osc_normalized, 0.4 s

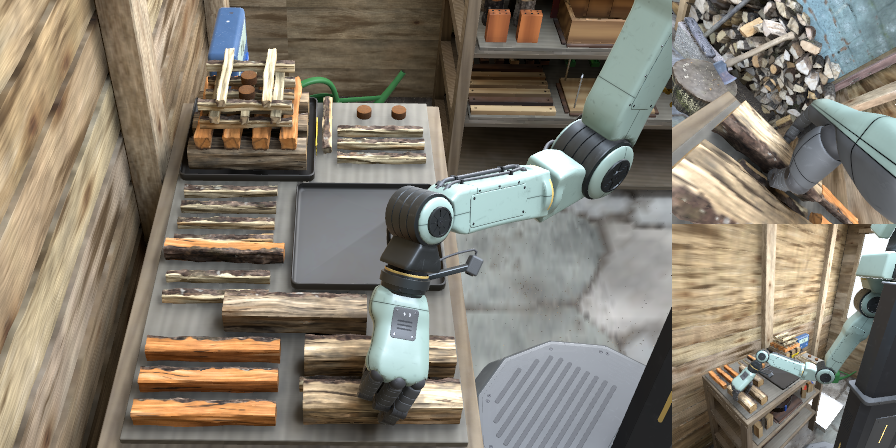R 197 568 52, 21 15 -97, -59 81 0, 28, tips 20 21 149, 21 84 150, 8 52 83, -13 48 74. Base. Camera -137 1154 1015, 42 -59 -69, -81 -59 1

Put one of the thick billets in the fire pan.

[0.059, -0.080, 0.363, 0.000, 0.000, 0.000, 0.78, 0.000, 0.000, 0.000, 0.000, 0.000, 0.000, 0.000, 0.001, -0.030, 0.000, 0.006, -0.017, 0.000, 0.000, 0.000]
